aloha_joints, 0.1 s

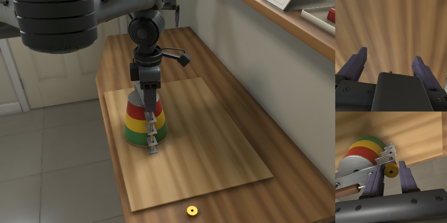R joints 120 71 -125 132 -80 3 -20, 344 -343 193, 0 0 -100, -20 -98 0, 32. L joints 38 6 6 73 1 -111 55, 616 336 119, 0 0 -100, 91 -42 0, 94. Torso joints 655. Base. Camera 172 -986 673, 26 75 -61, 95 -32 0
[0.659, 0.099, 0.112, 1.266, 0.022, -1.930, 0.964, 1.00, 2.097, 1.241, -2.173, 2.300, -1.391, 0.057, -0.357, 0.34, 0.655, 0.000, 0.000, 0.000]

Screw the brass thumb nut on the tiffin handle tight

[0.658, 0.099, 0.112, 1.265, 0.022, -1.928, 0.964, 1.00, 2.101, 1.239, -2.181, 2.300, -1.386, 0.054, -0.837, 0.34, 0.656, 0.000, 0.000, 0.000]
